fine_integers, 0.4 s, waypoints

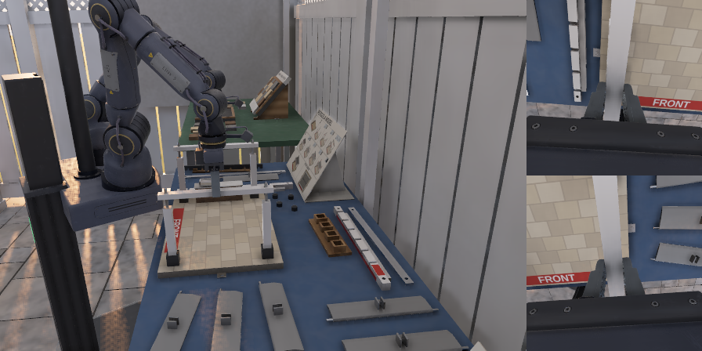R 196 -476 1010, 0 0 -100, -46 -89 0, 21. L 391 -103 1011, 0 0 -100, -46 -89 0, 21. Base. Camera -249 -1385 1428, 51 78 -35, 83 -55 -2
19564,-47573,101049,-30514,7400,39,2123,39052,-10285,101106,-30504,7389,90,2123,0,0,0

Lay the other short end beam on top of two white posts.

19536,-47525,98424,-30507,7417,54,3523,39015,-10262,98487,-30503,7385,104,3523,-7,4,0
